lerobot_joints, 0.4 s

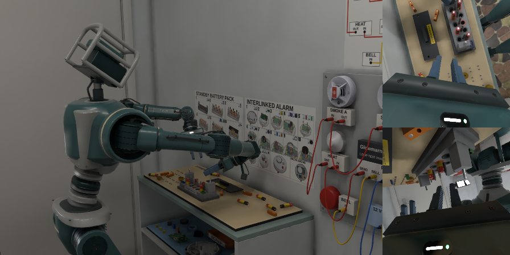R joints 79 16 -99 48 -32 96 -109, 461 -35 111, -67 58 -47, -67 -74 4, 18. L joints 87 43 -93 83 -63 70 -85, 513 137 137, -9 -52 -85, -88 44 -18, 25. Torso joints 396. Base. Camera -473 -1561 646, 48 85 -19, 87 -50 -3
{"right_j1.pos": 78.8, "right_j2.pos": 16.2, "right_j3.pos": -98.5, "right_j4.pos": 48.4, "right_j5.pos": -31.6, "right_j6.pos": 96.1, "right_j7.pos": -108.9, "right_grip.pos": 16, "left_j1.pos": 87.4, "left_j2.pos": 42.6, "left_j3.pos": -92.9, "left_j4.pos": 83.1, "left_j5.pos": -62.6, "left_j6.pos": 69.9, "left_j7.pos": -84.9, "left_grip.pos": 22, "t1.pos": 396.2, "forward.pos": 0.0, "left.pos": 0.0, "turn_left.pos": 0.0}

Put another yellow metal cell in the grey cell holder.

{"right_j1.pos": 90.4, "right_j2.pos": 15.4, "right_j3.pos": -108.7, "right_j4.pos": 47.4, "right_j5.pos": -40.6, "right_j6.pos": 101.7, "right_j7.pos": -94.8, "right_grip.pos": 22, "left_j1.pos": 81.7, "left_j2.pos": 43.8, "left_j3.pos": -92.2, "left_j4.pos": 74.1, "left_j5.pos": -61.1, "left_j6.pos": 55.3, "left_j7.pos": -66.6, "left_grip.pos": 22, "t1.pos": 397.0, "forward.pos": -0.2, "left.pos": -0.1, "turn_left.pos": 0.0}
